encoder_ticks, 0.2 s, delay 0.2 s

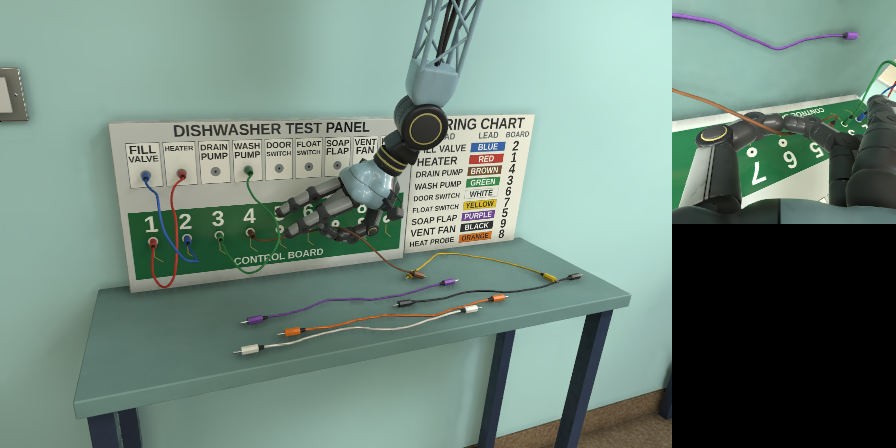R joints 2 54 0 113 -57 -23 -18, 760 61 114, 44 31 -85, 16 90 41, 0, tips 0 -12 158, 30 112 167, 0 8 160, -30 112 167. Torso joints 705. Camera 118 626 450, 70 -62 -34, -66 -75 3
2073,2660,2047,3328,1404,1789,1842,0,0,-12,158,30,112,167,0,8,160,-30,112,167,705

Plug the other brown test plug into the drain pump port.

2129,2619,2087,3345,1074,1861,1998,0,0,-10,157,30,111,168,0,4,158,-30,112,166,705
